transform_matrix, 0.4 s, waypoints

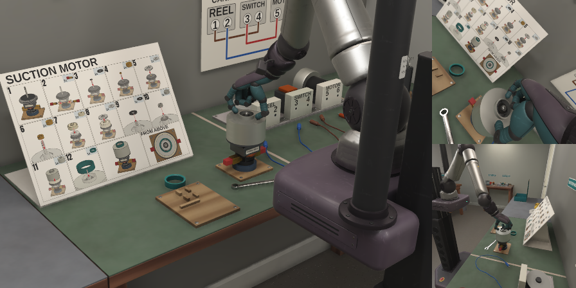R 569 -153 154, -1 0 -100, 95 30 -1, 34, tips 15 12 113, 15 79 114, 6 43 74, -10 40 65, -22 39 59. Base. Camera -594 898 808, 70 -57 -43, -63 -78 2
matrix: -0.305 0.952 -0.006 0.569 0.952 0.305 -0.003 -0.153 -0.001 -0.007 -1.000 0.154; gripper: 0.034; thumb: 0.015 0.012 0.113; index: 0.015 0.079 0.114; middle: 0.006 0.043 0.074; ring: -0.010 0.040 0.065; little: -0.022 0.039 0.059
base: 0.000 0.000 0.000

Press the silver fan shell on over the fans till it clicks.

matrix: -0.304 0.953 -0.001 0.571 0.953 0.304 -0.006 -0.154 -0.005 -0.003 -1.000 0.168; gripper: 0.045; thumb: 0.013 0.008 0.113; index: 0.013 0.093 0.116; middle: 0.006 0.043 0.073; little: -0.021 0.039 0.059
base: 0.000 0.000 -0.001
